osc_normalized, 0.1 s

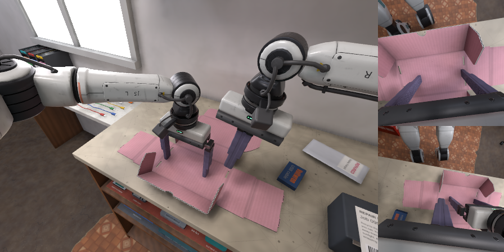R 448 -13 118, -2 16 -99, 27 95 15, 0. L 497 113 15, 1 0 -100, 27 96 0, 127. Base. Camera 150 19 470, 74 18 -64, 23 -97 0

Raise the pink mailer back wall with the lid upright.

[0.138, -0.048, -0.014, -0.001, -0.012, 0.003, 0.99, 0.000, 0.000, 0.000, 0.000, 0.000, 0.000, -1.00, 0.000, 0.000, 0.000]
